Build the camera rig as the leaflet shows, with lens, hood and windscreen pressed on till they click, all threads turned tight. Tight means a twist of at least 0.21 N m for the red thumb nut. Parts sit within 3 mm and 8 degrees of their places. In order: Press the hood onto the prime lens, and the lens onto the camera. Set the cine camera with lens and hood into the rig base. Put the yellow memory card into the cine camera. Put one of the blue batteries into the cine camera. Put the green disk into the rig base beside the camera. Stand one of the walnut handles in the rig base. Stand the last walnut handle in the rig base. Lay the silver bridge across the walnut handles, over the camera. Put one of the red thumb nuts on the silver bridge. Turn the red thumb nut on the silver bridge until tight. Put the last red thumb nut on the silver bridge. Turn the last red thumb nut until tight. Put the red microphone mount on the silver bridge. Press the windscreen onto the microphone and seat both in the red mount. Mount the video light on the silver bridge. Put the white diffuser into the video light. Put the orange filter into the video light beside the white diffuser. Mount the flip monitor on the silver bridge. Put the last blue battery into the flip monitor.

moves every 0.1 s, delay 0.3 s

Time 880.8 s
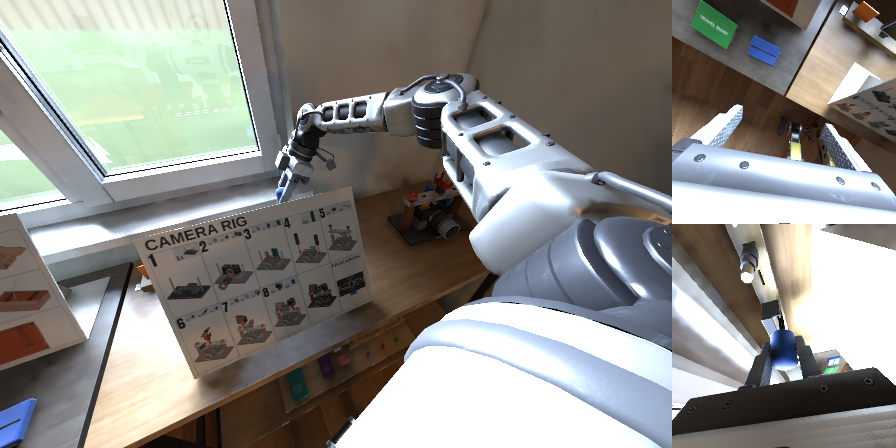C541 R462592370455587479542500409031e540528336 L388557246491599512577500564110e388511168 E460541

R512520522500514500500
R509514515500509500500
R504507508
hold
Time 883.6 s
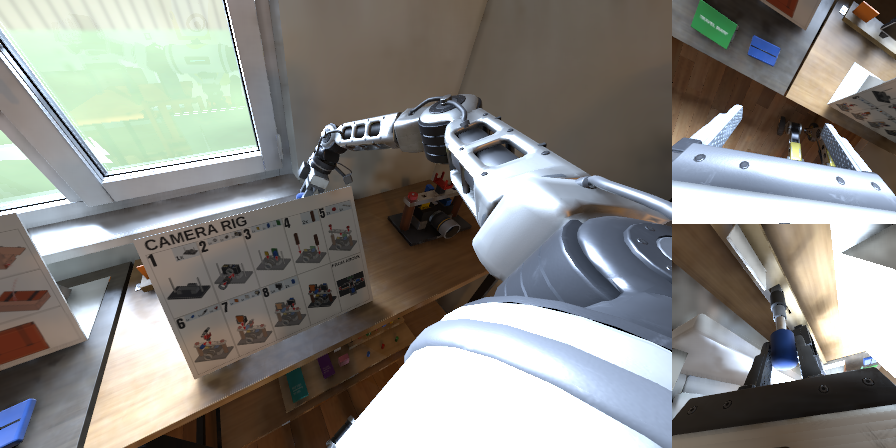C541 R471604382450586491517500401031e544534336 L388557246491599512577500564110e388511168 E460541

hold
hold
hold
hold
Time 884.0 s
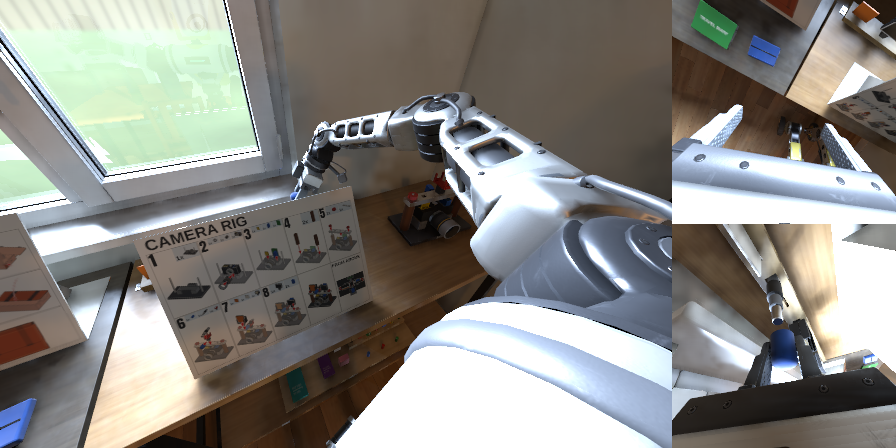C541 R468603382450586491517500401031e542534336 L388557246491599512577500564110e388511168 E460541

R505501501
R510502502
R512503502500501501500
R509504501
R504505501
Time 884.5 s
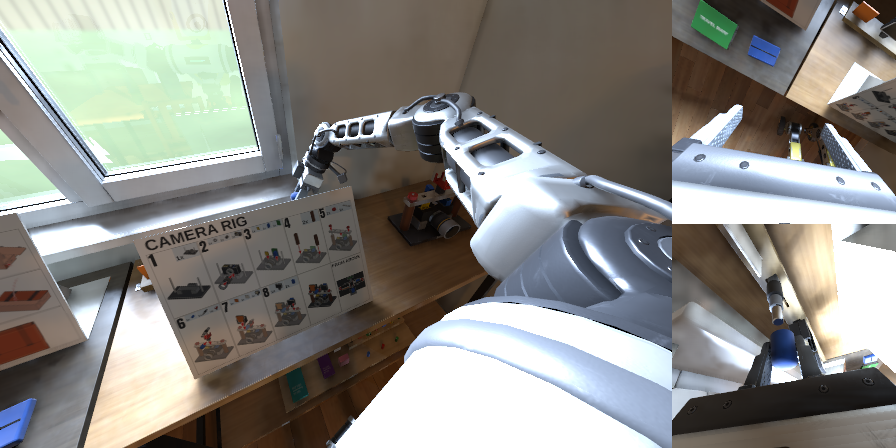C541 R468603382450586491517500401031e543534336 L388557246491599512577500564110e388511168 E460541

R501505501
R500506500
R500506500
hold
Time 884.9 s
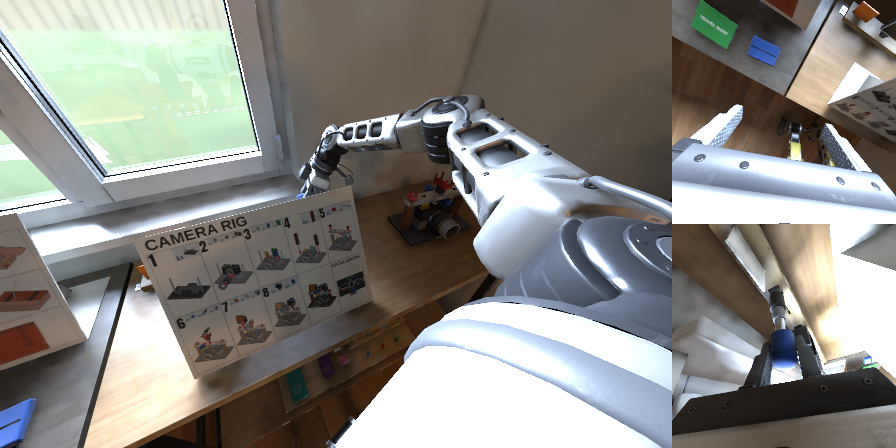C541 R472605382449586492516500401031e546535336 L388557246491599512577500564110e388511168 E460541

R500501500
hold
hold
R500507500
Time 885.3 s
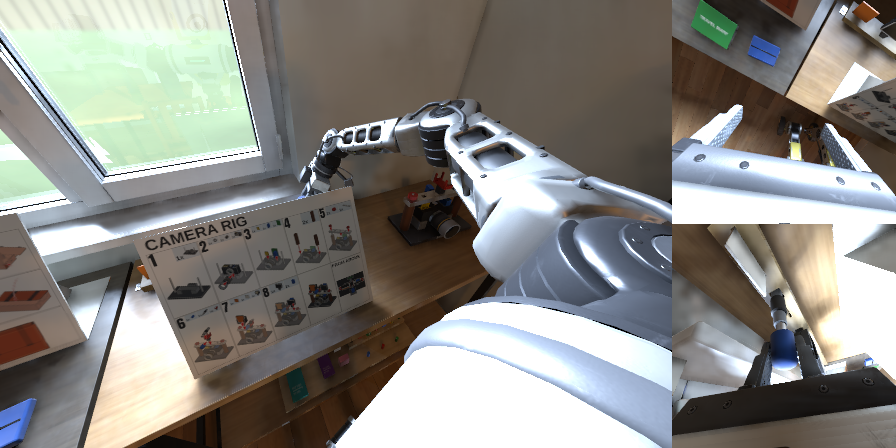C541 R472607383449586492516500401031e545536336 L388557246491599512577500564110e388511168 E460541

R500512500
R500513500
R500510500501500499500
hold
hold
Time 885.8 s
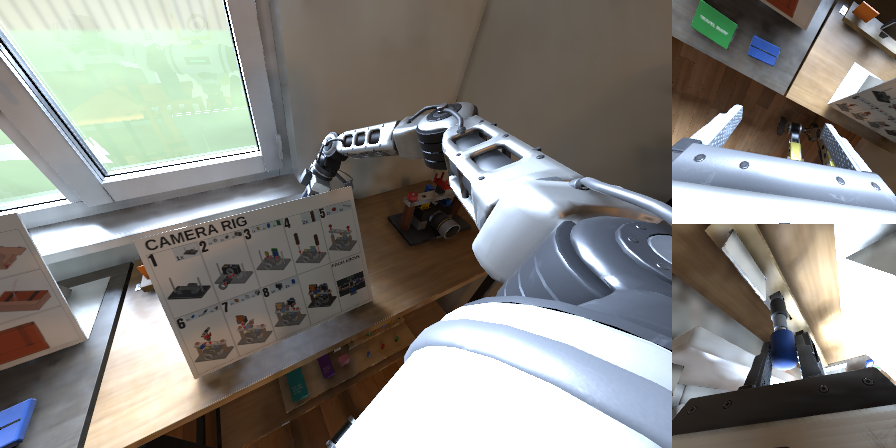C541 R472610382449586492516500401031e544537336 L388557246491599512577500564110e388511168 E460541

hold
R500507500500500499500
R500512500500500498500
R500516500500499497500
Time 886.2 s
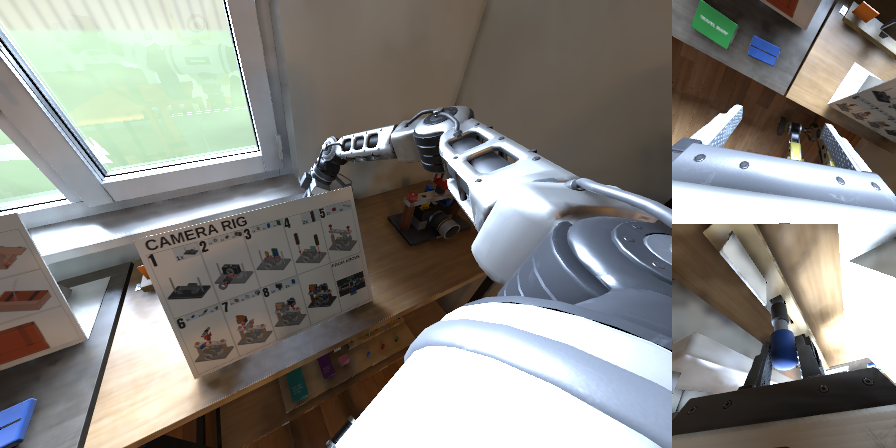C541 R472612383450586493516501401031e544538336 L388557246491599512577500564110e388511168 E460541

R500519500500499496500
R500520499
hold
hold
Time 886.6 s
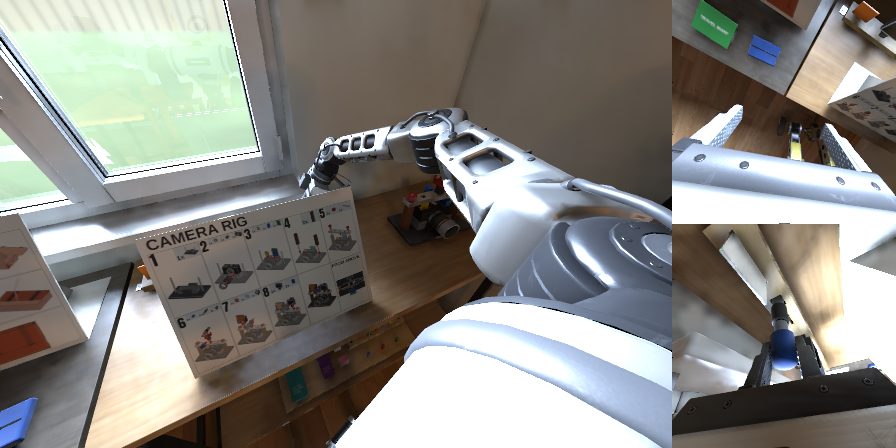C541 R472613383451587492516501401031e542539337 L388557246491599512577500564110e388511169 E460541

R502523500500500498500
R501525499500500497500
R501526499
hold
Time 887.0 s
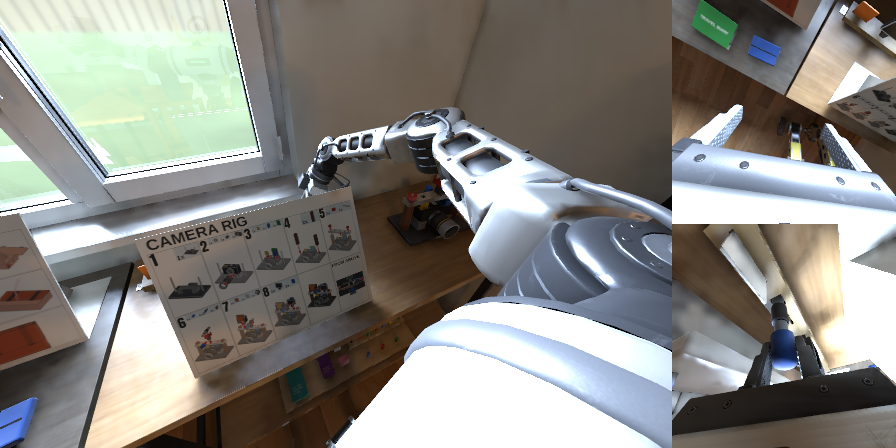C541 R471613384452587492516500401031e541539337 L388557246491599512577500564110e388511169 E460541

hold
R503519499500499499500
R503513499500499501500
R503506499500500502500
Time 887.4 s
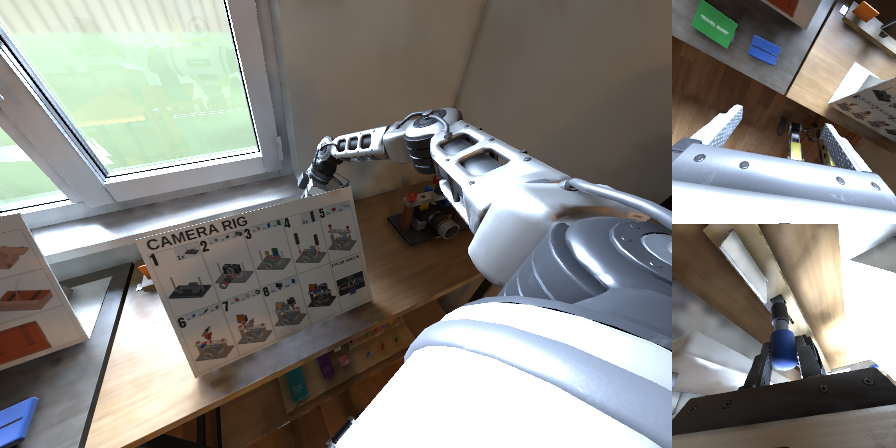C541 R471613384453588493516500401031e540539337 L388557246491599512577499564110e388511170 E460541

R503499499500500502500
R501494500
R500491500
R500493500
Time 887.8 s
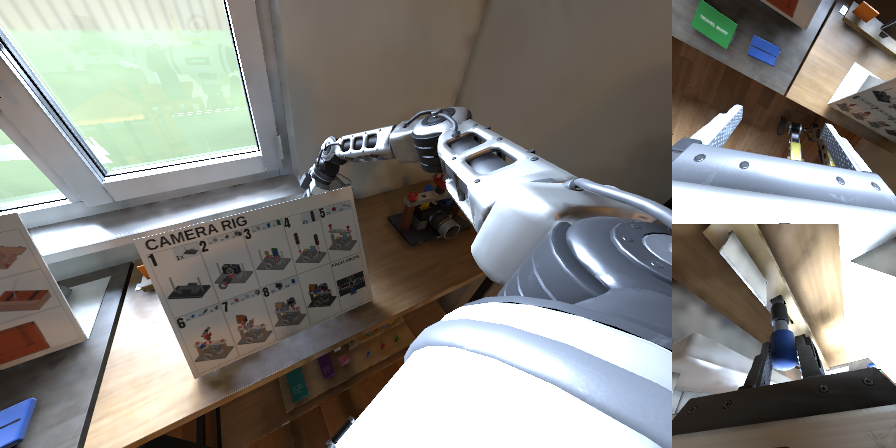C541 R472612383450586492516501401031e543539336 L388557246491599512577500564110e388511169 E460541

R500498500
hold
hold
hold
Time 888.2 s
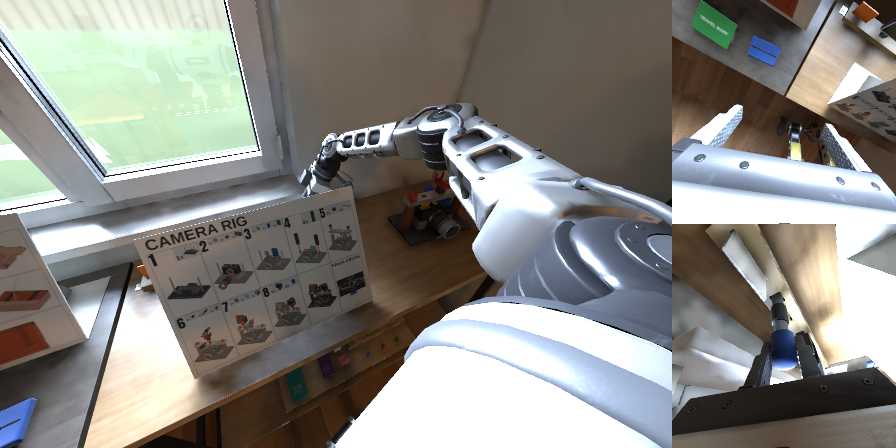C541 R472610383450586492516501401031e545537336 L388557246491599512577500564110e388511168 E460541

R500490500
R501479500
R505466501501498500500
R512458504505496501500
R527457508512492502500e533476493
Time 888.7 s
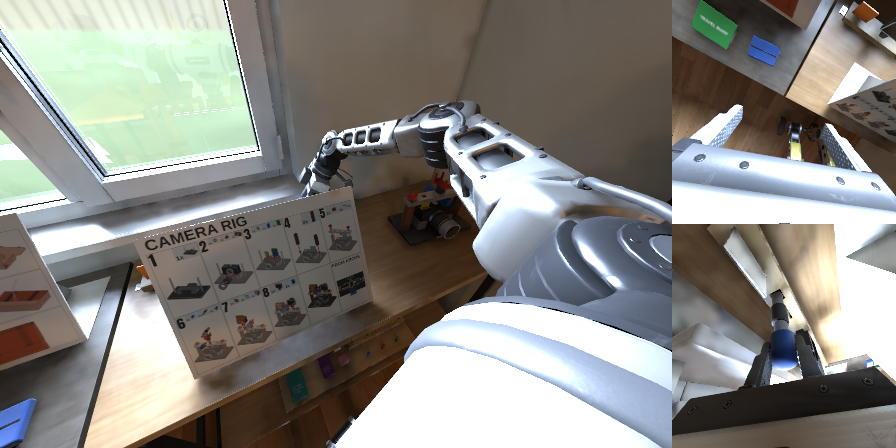C541 R472607383449586492516501401031e545537336 L388557246491599512577500564110e388511168 E460541

R543462511520487502500e547481488
R553473514525484501500
R558485516528483499500
R560493517531481498500
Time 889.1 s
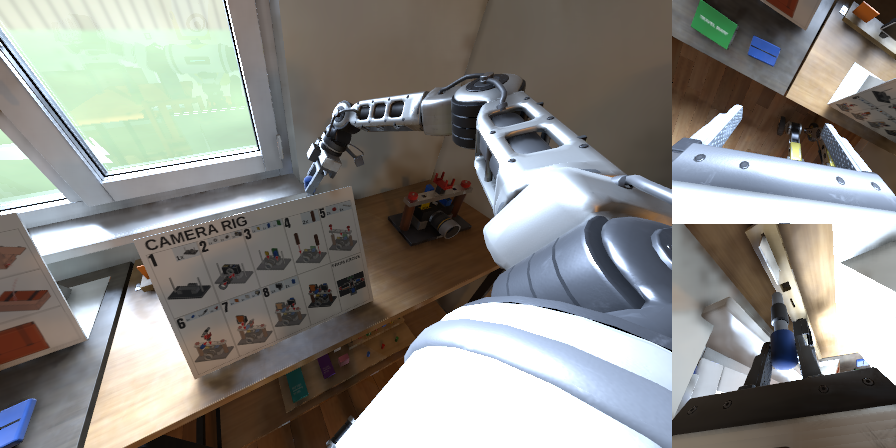C541 R481589385449586499525515404031e554528334 L389557246491599512577500564110e388511168 E460541

R561496516533480496500
R562498514533481493500
R562499512534482490500
R562498509534482488500
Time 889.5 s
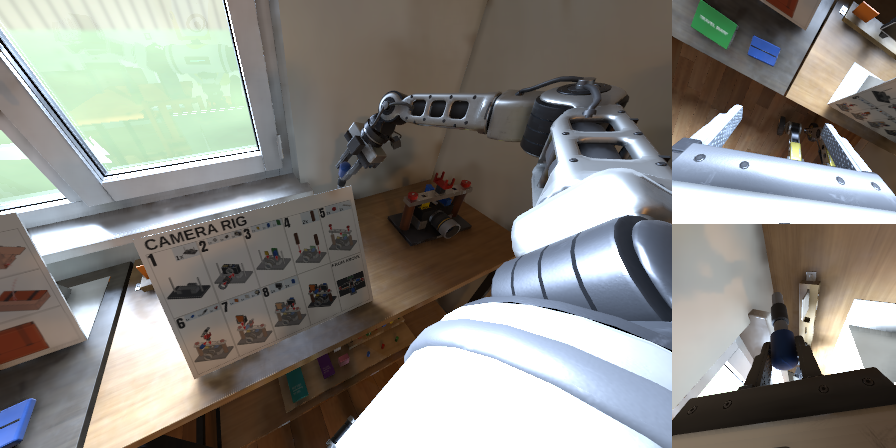C541 R504583391447583520546548425031e578528325 L388557246491599512577500564110e388511168 E460541

R563498505533483486500
R563498500532485484500e528527457
R563499495531487483500
R562499490529488483500
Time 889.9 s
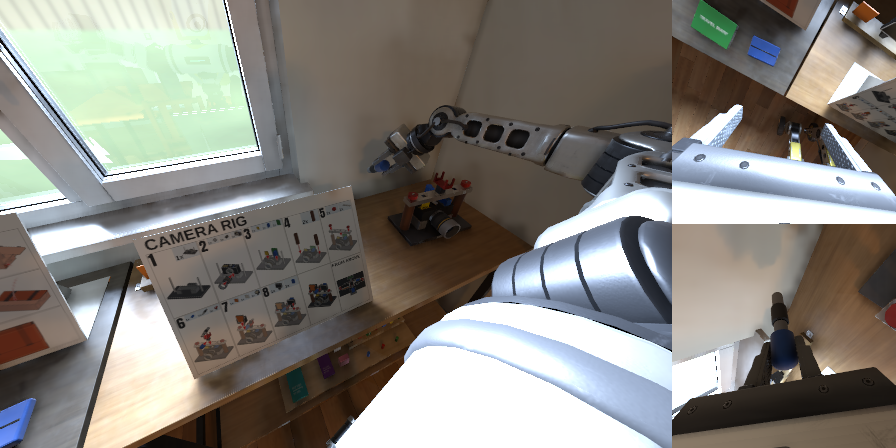C541 R531582396449573545570566473031e597538310 L388557246491599512577500564110e388511168 E460541

R562499486525490483500e513528453
R561500483520493485500e507528457
R557504483516495488500e502526463
R544510486509497493500e498521475
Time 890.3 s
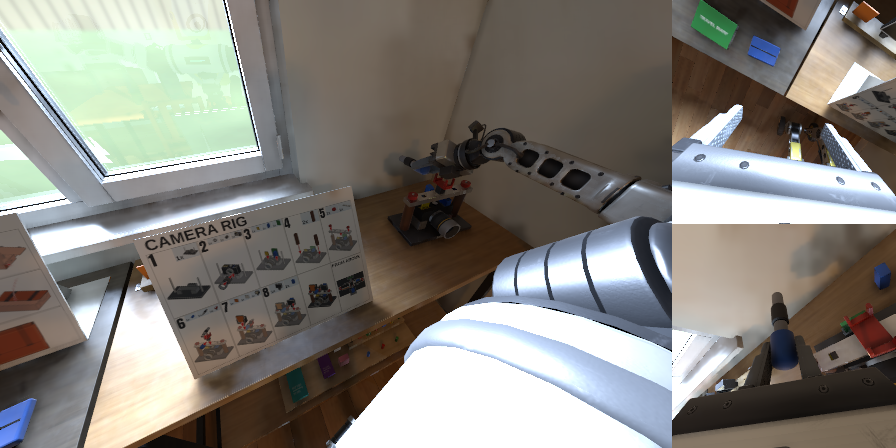C541 R563581393454557568587545521031e608550289 L388557246491599512577500564110e388511168 E460541

R529513491
R514510496
R504504498
hold
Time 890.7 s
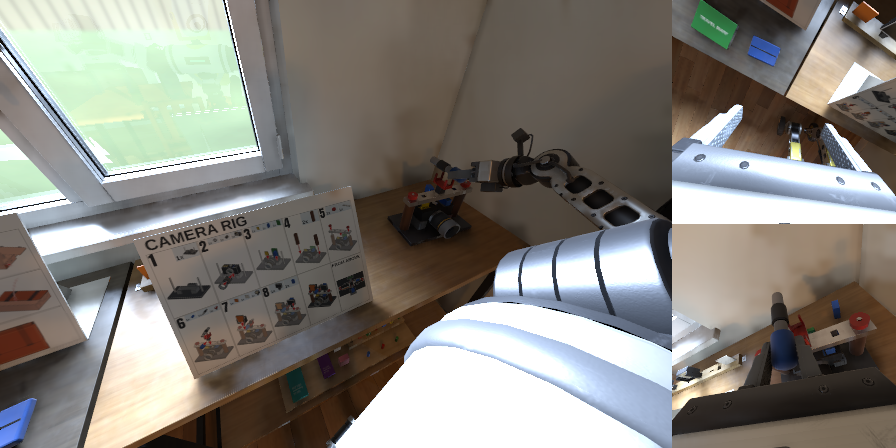C541 R585584387457549576590527534031e609561274 L388557246491599512577500564110e388511168 E460541

hold
hold
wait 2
R500502500501500500500
R500505500502500499500
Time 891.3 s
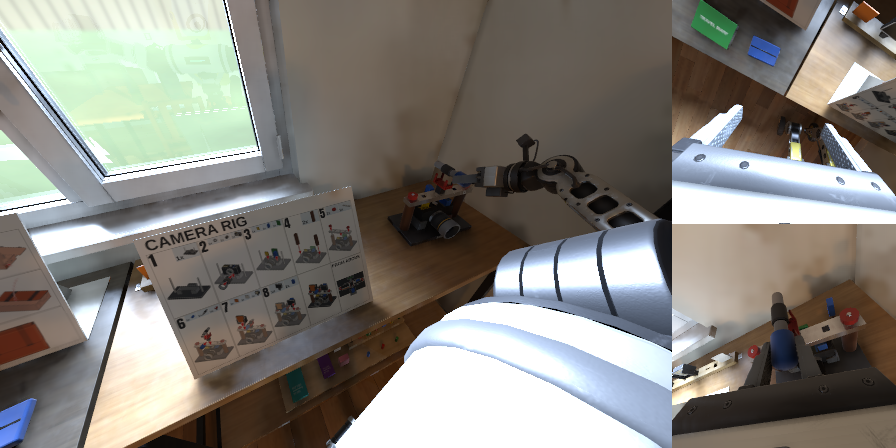C541 R587586386457549576590527533031e609563272 L388557246491599512577500564110e388511168 E460541

R500506499
R500505500
R500505500
R500505500
hold
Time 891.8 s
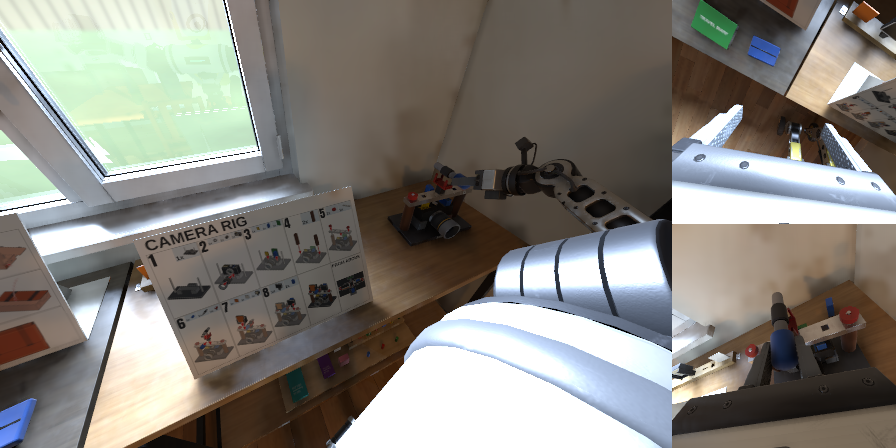C541 R587588386458549577591525534031e608564272 L388557246491599512577500564110e388511168 E460541

hold
R500500500
hold
R500501500
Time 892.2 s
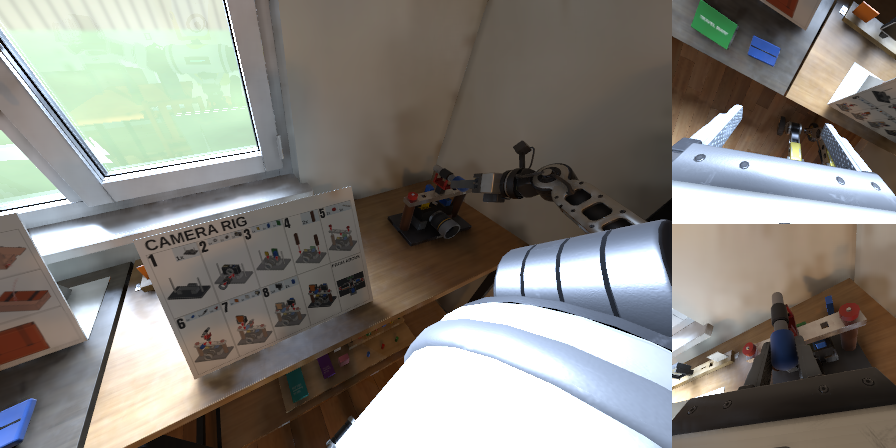C541 R587590386458549577591525534031e608565272 L388557246491599512577500564110e388511168 E460541

R500504500
R500508500
R500510499
R500508499499500500500
hold
R500501500
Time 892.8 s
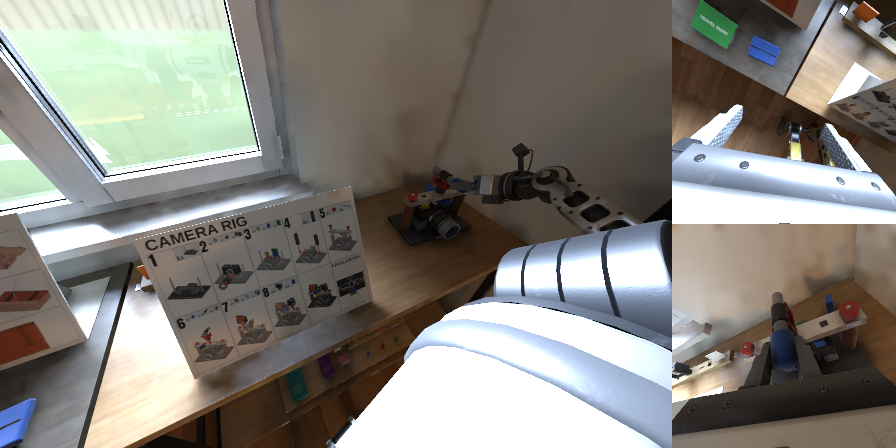C541 R587592386458549577591525534031e608565272 L388557246491599512577500564110e388511168 E460541

hold
hold
R500501500499500500513
hold
hold
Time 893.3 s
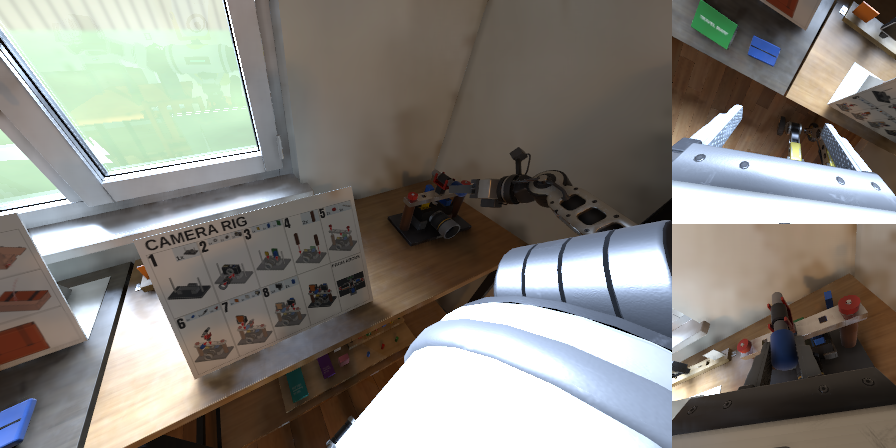C541 R587594386458549576591525534031e608566272 L388557246491599512577500564110e388511168 E460541

hold
hold
hold
R503496496
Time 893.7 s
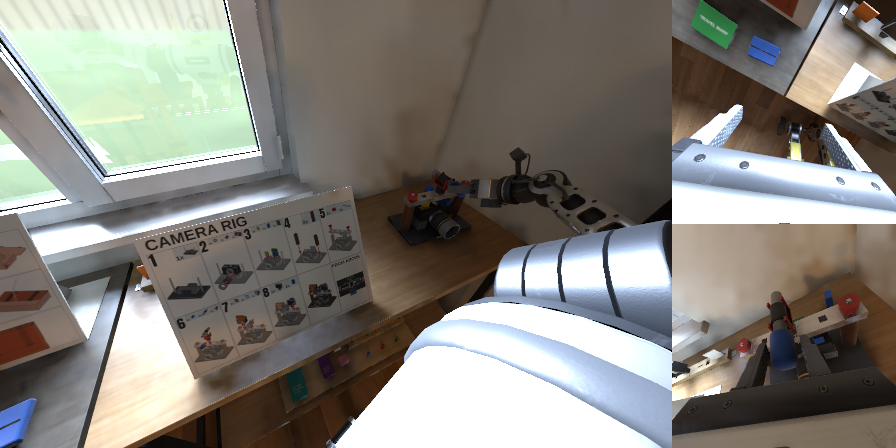C541 R587594386458550576591526534044e608566272 L388557246491599512577500564110e388511168 E460541

R507491487
R510486479e502500479
R510482475e502499476
R496483474495500497510e507484479
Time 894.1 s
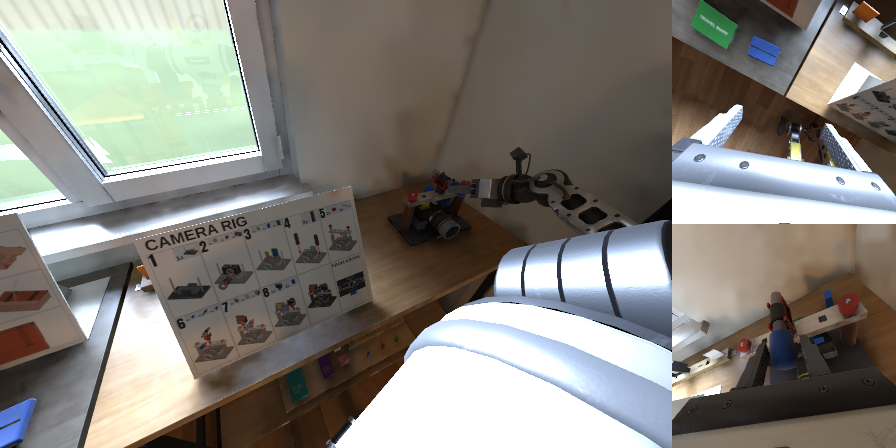C541 R587593385458550576591526534044e608565271 L388557246491599512577500564110e388511168 E460541

R471487475486500492500e513463492
R451493478477500488515e514448514
R442501482470501485500e508448541
R441506487467502483515e496460566
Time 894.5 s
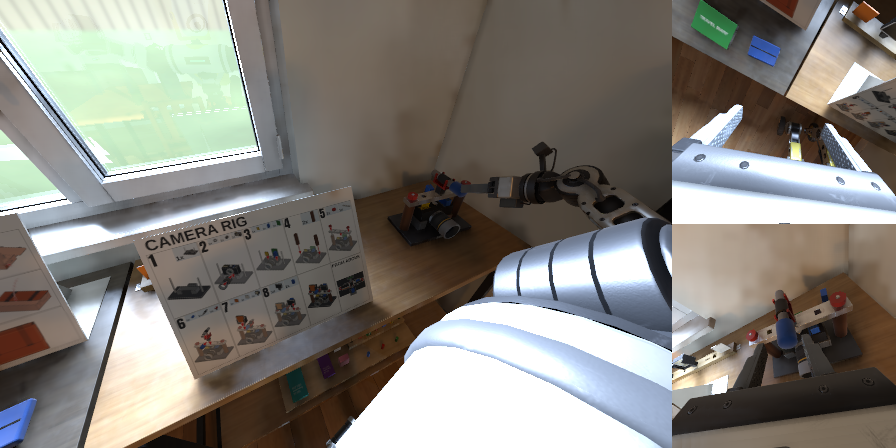C541 R589586375459553574591525533054e610562262 L388557246491599512577500564110e388511168 E460541

R444506493467502482500
R448504503468501483504
R453504516472501485500
R460506523477501488500
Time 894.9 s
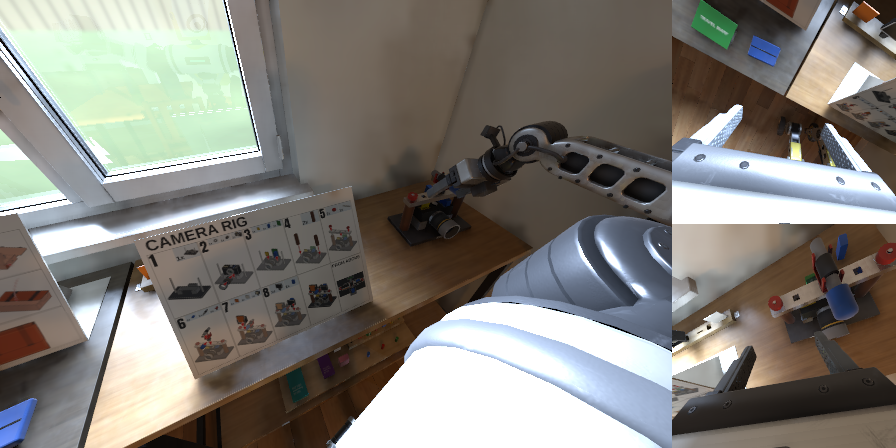C541 R569585367472582550595517525082e613542278 L388557246491599512577500564110e388511168 E460541

R471512520486500493500
R482515514495500497500
R493509506
R499503502
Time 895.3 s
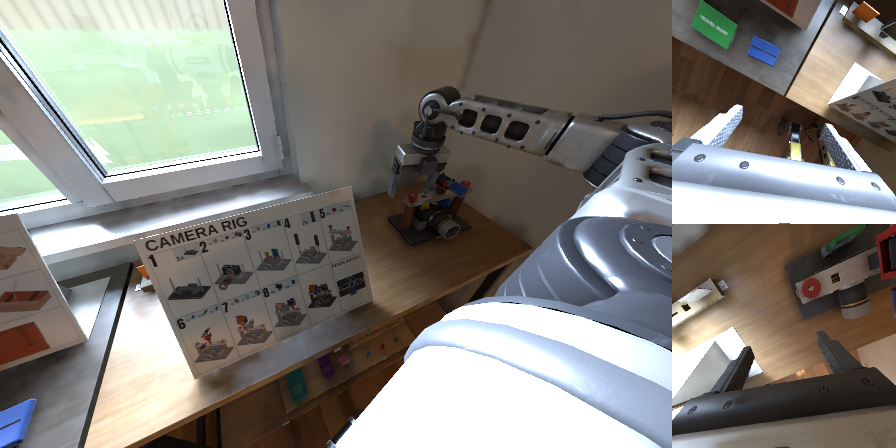C541 R546588372497600505598502517088e593535314 L389557246491599512577500564110e388511168 E460541

hold
R500500500
B500500502
B500500513
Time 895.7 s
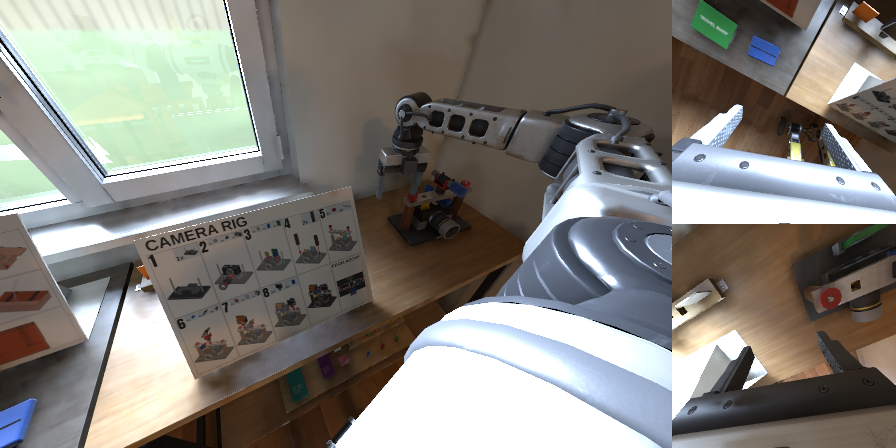C541 R541592376500600500599500517088e587536320 L388557246491599512577500564110e388511168 E460541

B500500530
R498499500 L499500499 B500500547
B500500557
R499500500 L500500499 B500500559
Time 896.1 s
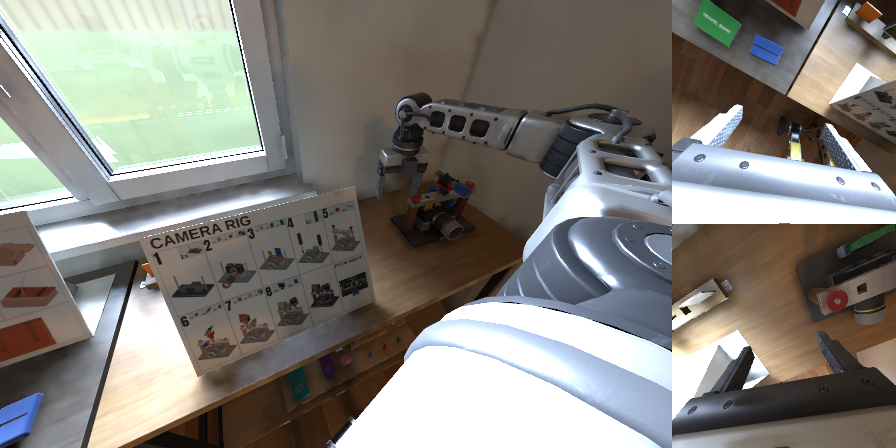C541 R541592376500600501599500517088e587536319 L388557246491599512577500564110e388511168 E460541

B500500553
B500500541
B500500524
R501500500 L500500501
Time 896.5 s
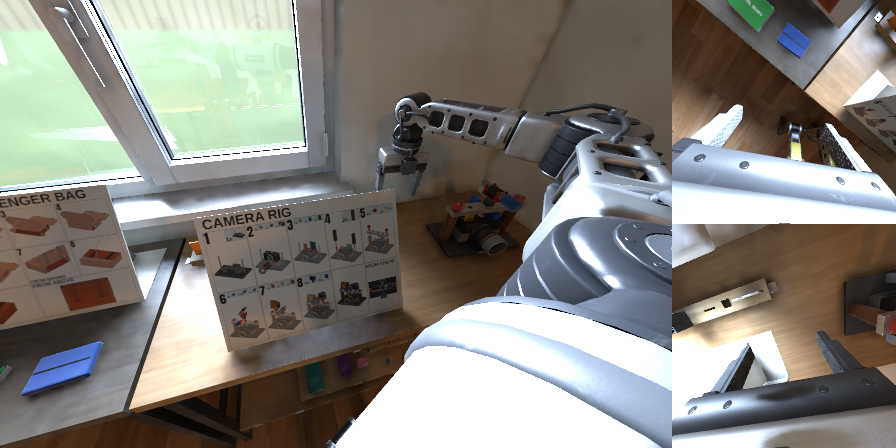C541 R541592376500600501598500517088e589536318 L388557246491599512577500564110e387511171 E460541

R502500500
L501500501
hold
hold
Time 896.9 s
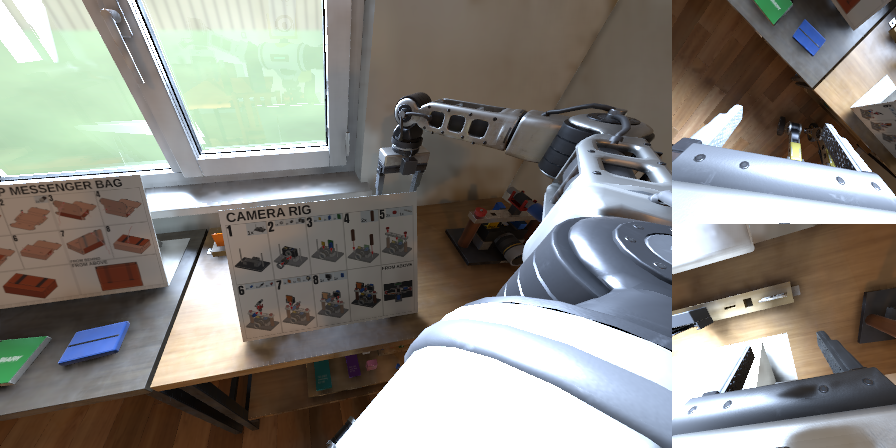C541 R541592376500600501599500517088e587536320 L388557246491599512577500564110e388511168 E460541

R487504501
R472508503
R456512504
R445515505
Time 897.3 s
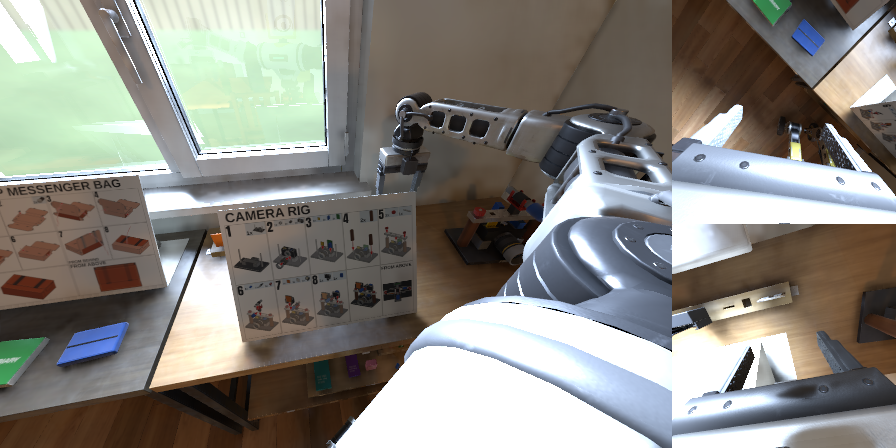C541 R541592376500600501599500517088e587536320 L389557246491599512577500564110e388511168 E460541

R439517505
R439517506
R439517506500500500500
R441516505
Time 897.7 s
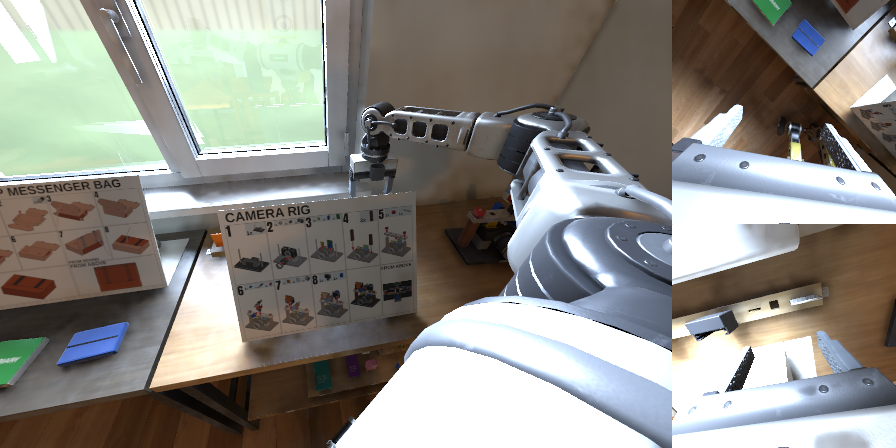C541 R520598378500600501599500517088e575537327 L389557246491599512577500564110e388511168 E460541

R452513504
R466509503500500501500
R483505502
hold
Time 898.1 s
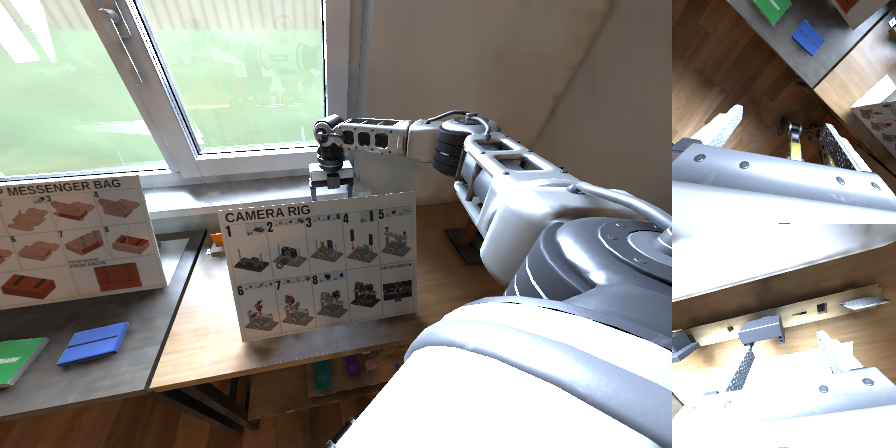C541 R494605380501600500599499517088e552541335 L389557246491599512577500564110e388511168 E460541

hold
hold
R500500500
hold
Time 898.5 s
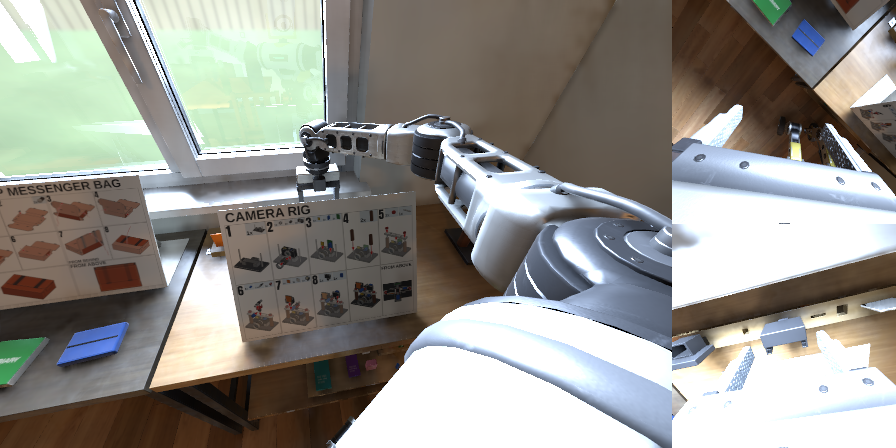C541 R487607381500600500599500517088e543543336 L389557246491599512577500564110e388511168 E460541

hold
R500506499
R500512498
R500517498
R499518499
R500516499
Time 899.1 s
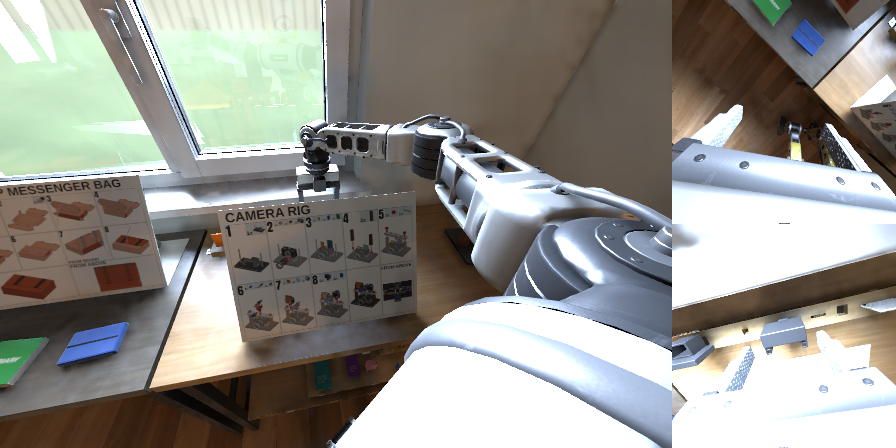C541 R487608381500600500599500517088e543543336 L389557246491599512577500564110e388511168 E460541

R500511500
R500506500
hold
hold
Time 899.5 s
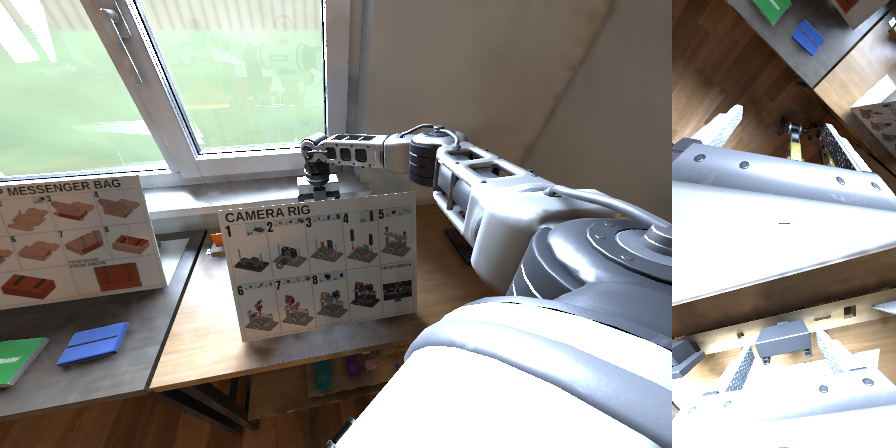C541 R487615380500600500599500517088e542546335 L389557246491599512577500564110e388511168 E460541

R500499500500500500476
hold
hold
hold
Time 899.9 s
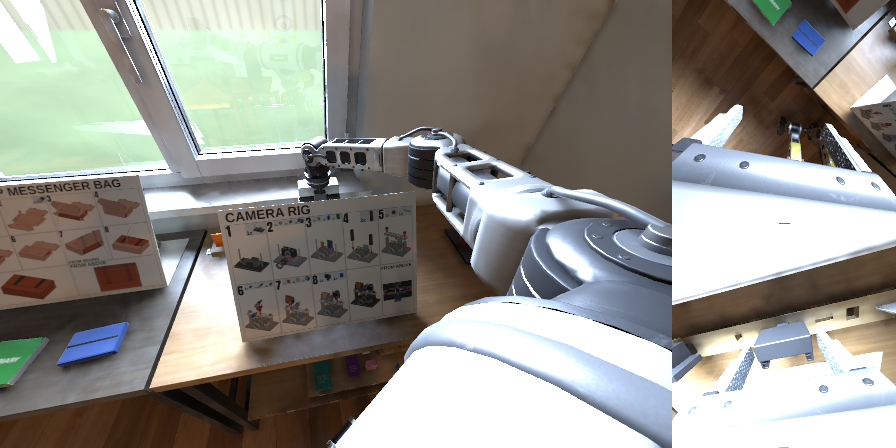C541 R487617380500600500599500517088e542547335 L389557246491599512577500564110e388511168 E460541

hold
R500500500500500500493
R500500500500500500504
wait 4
R500491500
R500481500
R500469500e504483502
R500459500
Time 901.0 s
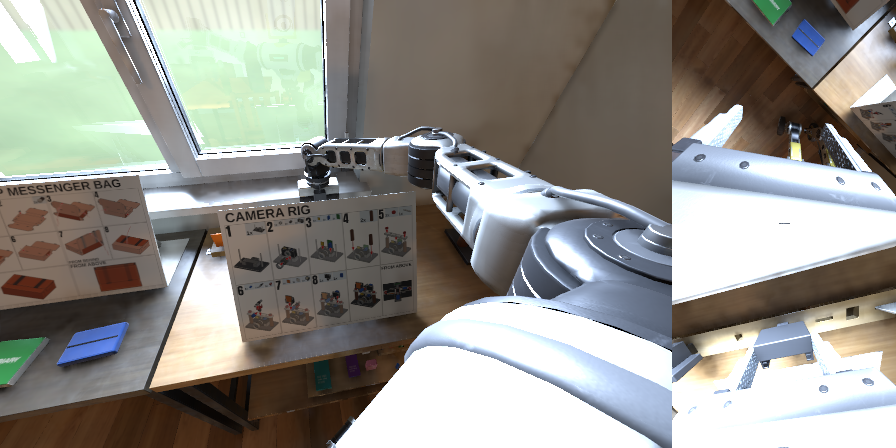C541 R487617380500600500598500517070e542547335 L389557246491599512577500564110e388511168 E460541

R504447500
R509440499
R520441498
R532447498
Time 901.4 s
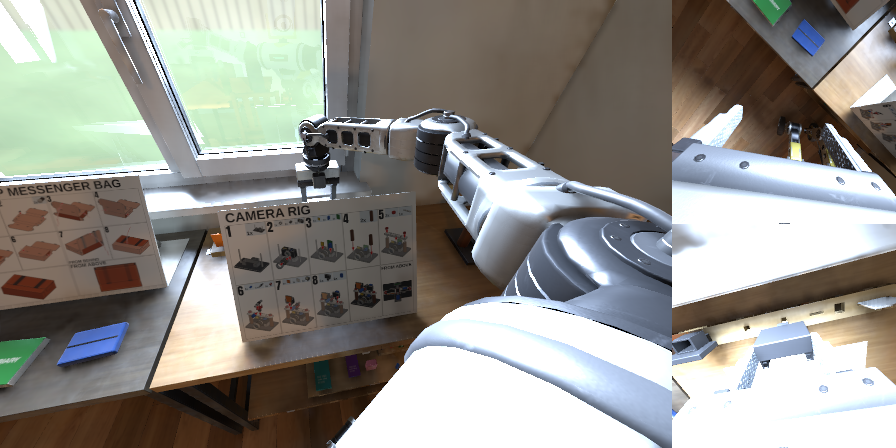C541 R487601380500600500598500517070e544541336 L389557246491599512577500564110e388511168 E460541

R545459497
R554471496500501500500
R560483496
R563492495499502499500
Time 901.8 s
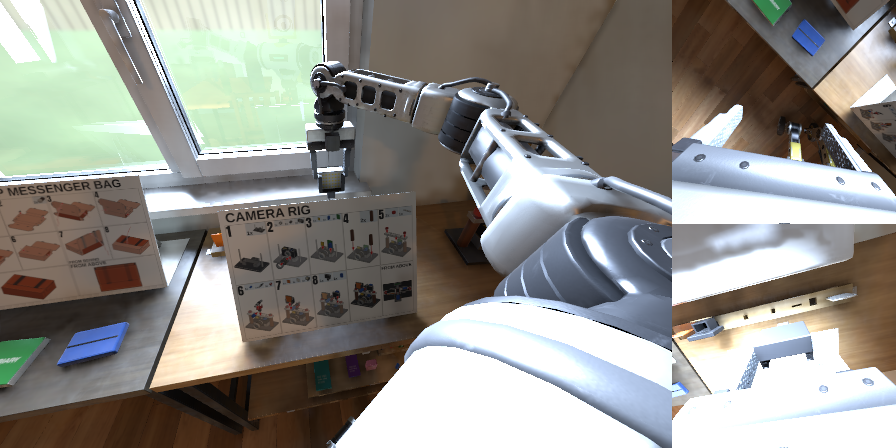C541 R496579379500600500599500517070e552531335 L389557246491599512577500564110e388511168 E460541

R564497495499502499500
R564499496500502500500
R564500495500502500500
R564500495500502500500
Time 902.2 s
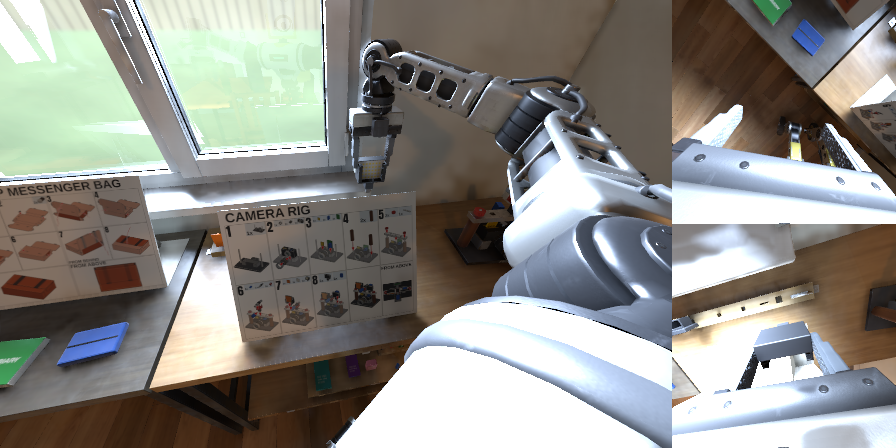C541 R525570377500600500599500515070e572530328 L389557246491599512577500564110e388511168 E460541

R563500496500502500500
R564500496500502499500
R564500495500502499500
R564500495
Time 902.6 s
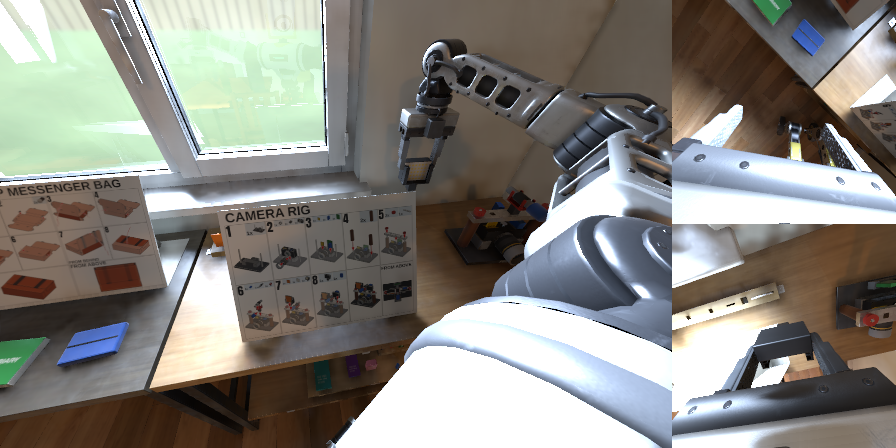C541 R553570375499600500599501512070e589533317 L389557246491599512577500564110e388511168 E460541

R563501495e513506482
R563504496e509506486
R562510496e507506488
R557517496
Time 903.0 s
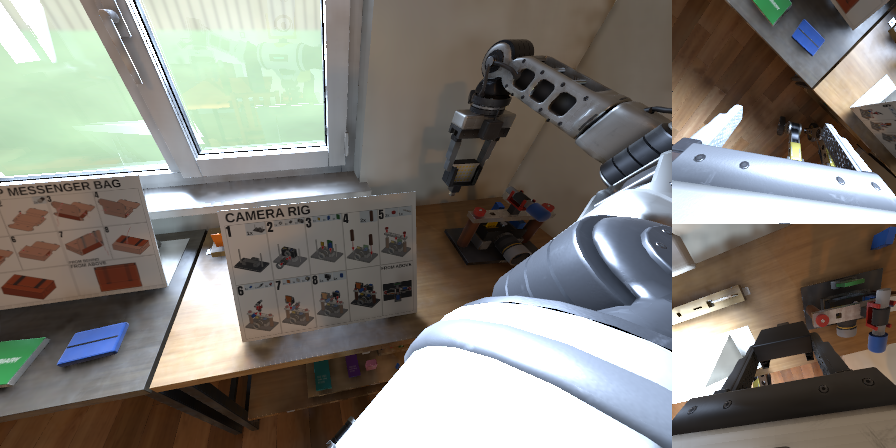C541 R582570373500600500600500510070e599535307 L389557246491599512577500564110e388511168 E460541

R541523497
R523524498
R509515500
hold
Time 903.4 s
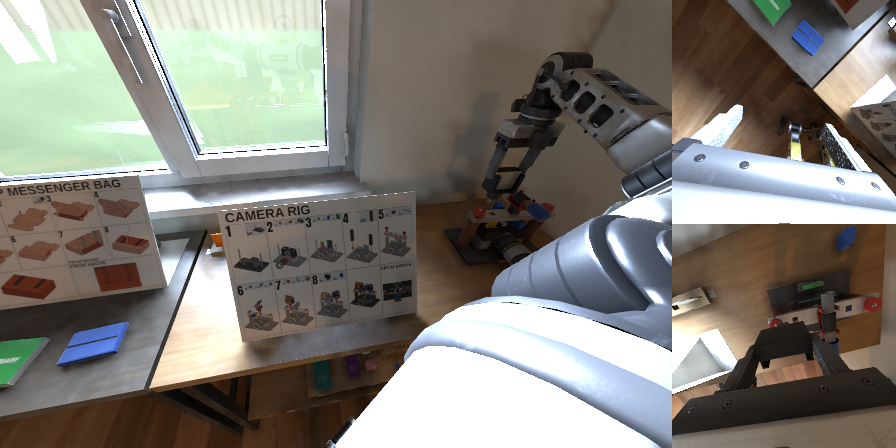C541 R605575371499600500600501510070e603538301 L389557246491599512577500564110e388511168 E460541

hold
hold
hold
hold
hold
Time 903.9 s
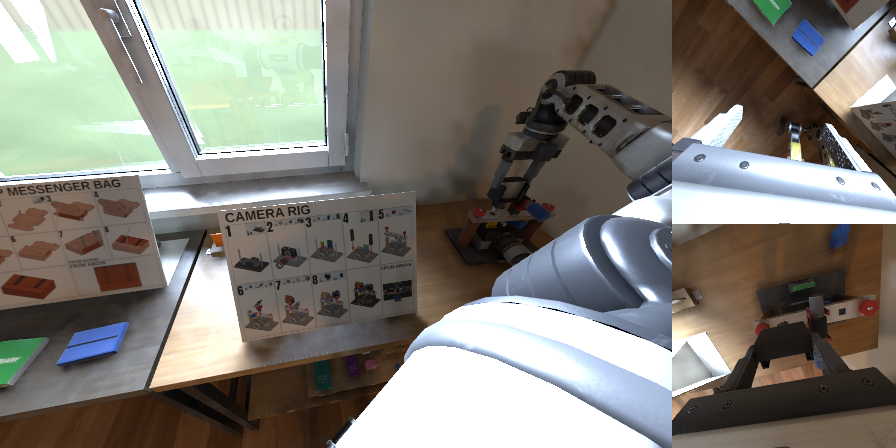C541 R612581371500600500600500510070e604538300 L389557246491599512577500564110e388511168 E460541

R500503499
R500506499499501500500
R500506499
R500506500
R500506500
R500505500
